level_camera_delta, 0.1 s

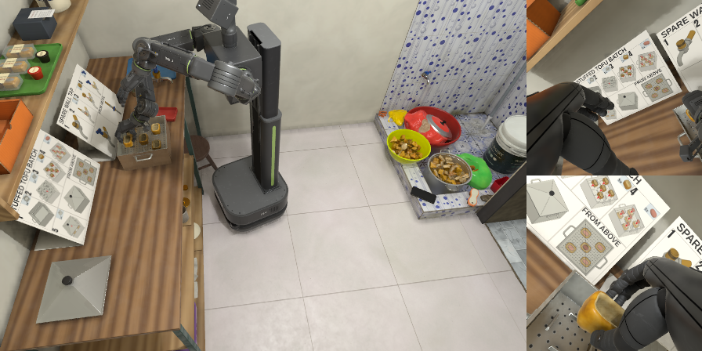R -615 1124 1052, -20 98 -4, -95 -21 -21, 35, tips 13 14 105, 20 61 106, 5 61 105, -8 35 50, -18 34 46. L -475 830 990, 0 100 0, 91 0 42, 81, tips 13 10 103, 18 -89 104, 3 -90 105, -11 -90 102, -24 -88 86. Base. Camera 1266, 0 80 60, 100 0 0

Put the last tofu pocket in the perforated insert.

R502501494500501500485t500505500i500498500m500498499r500499501l500500500 L500500501500500500500 B500500500
